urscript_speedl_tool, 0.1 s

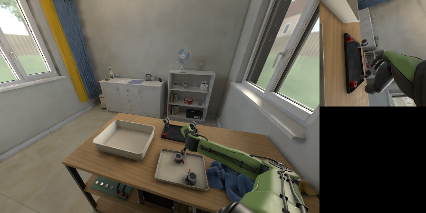R 205 520 563, 52 71 48, -45 -26 86, 59, tips 15 10 124, 24 84 125, 6 84 125, -10 40 66. Base. Head -35 28. Camera 1419, 0 47 88, 100 0 0

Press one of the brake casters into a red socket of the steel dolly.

speedl(in_tool([0.195, -0.142, -0.083, 0.76, 0.39, 0.27]), a=5)
rq_move(99)
set_thumb([0.000, 0.000, 0.000])
set_index([0.000, 0.000, 0.000])
set_middle([0.000, 0.000, 0.000])
set_ring([0.000, 0.000, 0.000])
set_base([0.000, 0.000, 0.00])
set_head([0.00, 0.00])
